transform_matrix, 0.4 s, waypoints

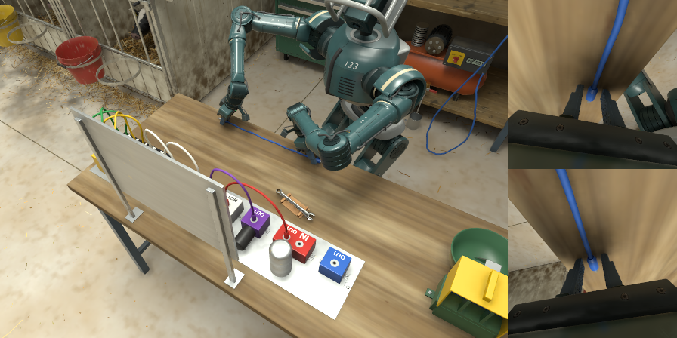R 472 -275 837, 20 -37 -90, 87 49 -1, 30. L 257 104 837, -21 37 -90, -87 -49 0, 30. Base. Camera 829 868 1889, -25 -60 -76, -89 44 -6
right matrix: -0.448 0.871 0.203 0.472 0.786 0.492 -0.374 -0.275 -0.426 -0.008 -0.905 0.837; gripper: 0.030
left matrix: 0.447 -0.869 -0.211 0.257 -0.786 -0.495 0.371 0.104 -0.427 0.000 -0.904 0.837; gripper: 0.030
base: 0.000 0.000 0.000

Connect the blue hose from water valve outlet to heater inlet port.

right matrix: -0.447 0.871 0.207 0.472 0.786 0.492 -0.374 -0.275 -0.427 -0.005 -0.904 0.834; gripper: 0.000
left matrix: 0.448 -0.869 -0.210 0.257 -0.787 -0.495 0.369 0.103 -0.424 0.000 -0.906 0.835; gripper: 0.000
